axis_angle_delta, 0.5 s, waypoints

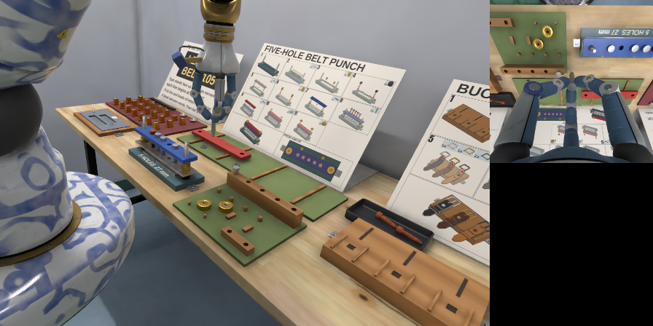R 440 41 183, 0 0 -100, 50 87 0, 10, tips 0 -12 146, 12 7 146, -12 6 146. Base. Camera 29 -448 386, 66 61 -44, 71 -69 10

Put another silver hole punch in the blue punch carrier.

position: -3.6 11.2 -2.6; rotation: 0.91 0.41 0.07 0.5; gripper: 0.0; thumb: 0.0 1.0 -0.5; index: -1.3 -0.8 -0.8; middle: 1.3 -0.8 -0.8
base: 0.0 0.0 0.0
